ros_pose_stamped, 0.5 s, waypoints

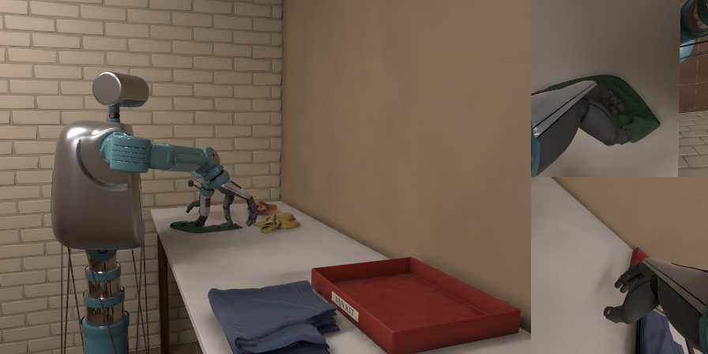R 399 -395 183, 0 0 -100, 98 -21 0, 42, tips 16 19 124, 21 75 125, 4 75 125. L 387 253 60, -48 71 -52, -29 43 86, 42, tips 15 -20 125, 21 -74 125, 4 -80 125. Base. Camera -40 -1695 520, 37 92 -14, 93 -37 1
right_pose: {position: {x: 0.3995, y: -0.3946, z: 0.1833}, orientation: {x: 0.778, y: 0.628, z: 0.000, w: 0.002}}
right_gripper: {position: 0.0419}
right_thumb: {thumb_x: 0.0155, thumb_y: 0.0185, thumb_z: 0.1240}
right_index: {index_x: 0.0210, index_y: 0.0754, index_z: 0.1253}
right_middle: {middle_x: 0.0041, middle_y: 0.0754, middle_z: 0.1254}
left_pose: {position: {x: 0.3870, y: 0.2528, z: 0.0599}, orientation: {x: 0.252, y: -0.834, z: -0.470, w: 0.143}}
left_gripper: {position: 0.0421}
left_thumb: {thumb_x: 0.0148, thumb_y: -0.0201, thumb_z: 0.1246}
left_index: {index_x: 0.0212, index_y: -0.0744, index_z: 0.1254}
left_middle: {middle_x: 0.0037, middle_y: -0.0801, middle_z: 0.1246}
base: {forward: 0.0000, left: 0.0000, turn_left: 0.000}

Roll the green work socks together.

right_pose: {position: {x: 0.3994, y: -0.3947, z: 0.1835}, orientation: {x: 0.778, y: 0.628, z: 0.000, w: 0.003}}
right_gripper: {position: 0.0420}
right_thumb: {thumb_x: 0.0154, thumb_y: 0.0186, thumb_z: 0.1240}
right_index: {index_x: 0.0206, index_y: 0.0753, index_z: 0.1248}
right_middle: {middle_x: 0.0042, middle_y: 0.0756, middle_z: 0.1254}
left_pose: {position: {x: 0.3823, y: 0.2596, z: 0.0943}, orientation: {x: 0.275, y: -0.922, z: -0.260, w: 0.081}}
left_gripper: {position: 0.0401}
left_thumb: {thumb_x: 0.0149, thumb_y: -0.0204, thumb_z: 0.1246}
left_index: {index_x: 0.0212, index_y: -0.0738, index_z: 0.1254}
left_middle: {middle_x: 0.0037, middle_y: -0.0748, middle_z: 0.1256}
